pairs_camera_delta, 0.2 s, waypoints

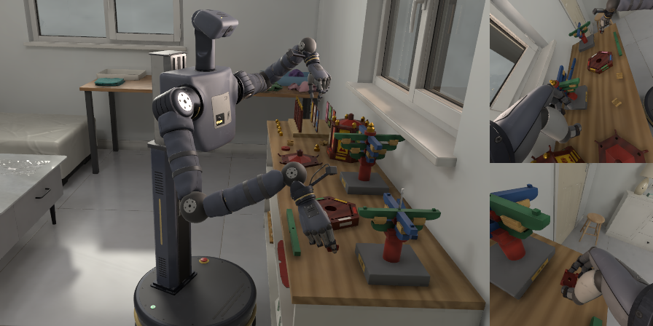R 241 228 1201, 40 84 36, 9 35 -93, 16, tips 15 24 124, 15 66 126, 6 43 69, -10 40 62, -21 40 56. L 294 -276 1806, -3 93 36, -48 -33 81, 20, tips 15 -23 124, 15 -71 125, 6 -44 74, -10 -40 66, -21 -39 60. Base. Camera 694, 3 -94 -35

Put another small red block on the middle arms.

R: position x=+12 y=-35 z=-36 rotation rx=-0.1 ry=+1.0 rz=+0.4 grip=-15 thumb thumb_x=+1 thumb_y=+12 thumb_z=-2 index index_x=+2 index_y=-11 index_z=-3 middle middle_x=+0 middle_y=+0 middle_z=-2 ring ring_x=+0 ring_y=+0 ring_z=-2 little little_x=+0 little_y=+0 little_z=-1 | L: position x=+0 y=+0 z=+0 grip=-1 thumb thumb_x=+0 thumb_y=+0 thumb_z=+0 index index_x=+0 index_y=+0 index_z=+0 middle middle_x=+0 middle_y=+0 middle_z=+0 ring ring_x=+0 ring_y=+0 ring_z=+0 little little_x=+1 little_y=+0 little_z=-1 | base forward=+0 left=+0 turn_left=+0.0
